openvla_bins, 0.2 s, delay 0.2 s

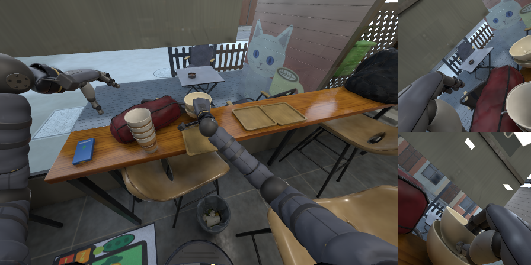R -13 -121 687, -9 0 100, -17 -99 -2, 0, tips 15 39 124, 19 56 125, 4 52 124, -13 54 121, -27 64 109. L -320 -124 466, 7 40 91, -19 90 -38, 96, tips 15 12 123, 21 -104 125, 4 -107 126, -13 -106 122, -28 -104 102. Base. Head 0 45. Camera 1494, 0 -71 -71

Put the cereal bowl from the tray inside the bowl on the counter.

128 128 128 128 128 128 0 128 128 128 128 128 128 128 128 128 128 128 128 128 128 128 128 128 128 128 128 128 255 128 128 128 128 128 128 128 128 128 128 128 128 128 128 128 128 128 128 128 128
